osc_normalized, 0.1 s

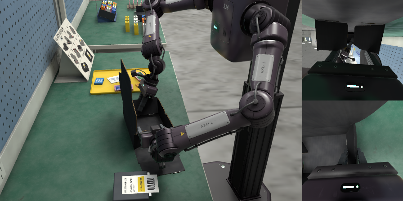R 458 -86 51, 43 9 -90, 5 -100 -7, 28. L 456 133 82, -1 -97 -23, 100 -2 2, 80. Base. Camera 673 1090 806, -19 -83 -52, -97 23 -1

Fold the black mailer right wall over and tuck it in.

[0.001, -0.017, -0.031, -0.036, -0.004, -0.014, 0.61, 0.004, 0.002, 0.014, 0.000, 0.000, 0.000, -0.55, -0.001, 0.000, 0.002]
